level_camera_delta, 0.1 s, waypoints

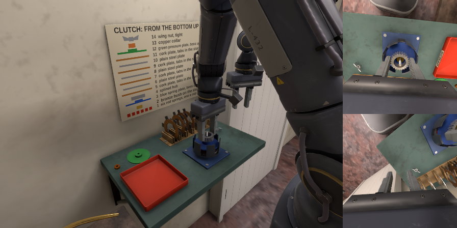R 244 275 635, 0 100 0, -99 0 -15, 35. L 104 328 523, 0 100 0, -78 0 -62, 44. Base. Camera 408, -2 43 90, 100 4 0

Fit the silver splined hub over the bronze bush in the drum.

R500501499500501500500 L498502500494501495490 B500500500
